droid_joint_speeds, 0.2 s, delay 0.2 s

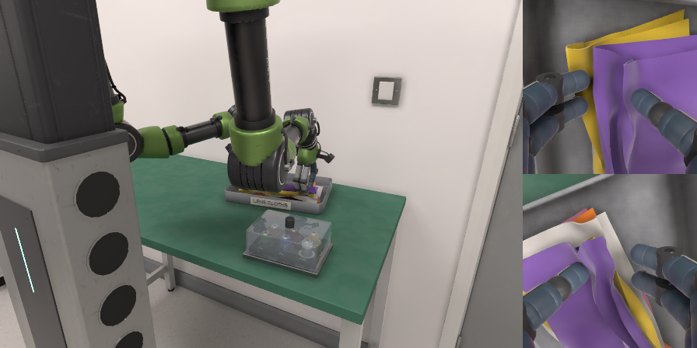R joints -13 7 92 -10 -60 -163, 566 -123 54, 0 0 -100, -100 2 0, 32, tips 0 -25 146, 12 24 147, -12 24 146. L joints -27 4 95 -27 -68 -137, 515 55 52, 0 0 -100, 97 23 0, 32, tips 0 25 145, 12 -24 147, -12 -24 147. Torso joints 689. Base. Camera -354 -529 469, 79 50 -35, 53 -85 0

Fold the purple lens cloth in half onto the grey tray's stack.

[-0.02, 0.12, 0.22, 0.01, -0.34, -0.10, 0.68, 0.000, -0.008, 0.000, 0.000, 0.000, 0.000, 0.000, 0.000, 0.000, 0.06, 0.10, 0.26, 0.10, -0.28, -0.25, 0.68, 0.000, 0.008, 0.000, 0.000, 0.000, 0.000, 0.000, -0.008, 0.000, 0.000, 0.000, 0.000, 0.00]
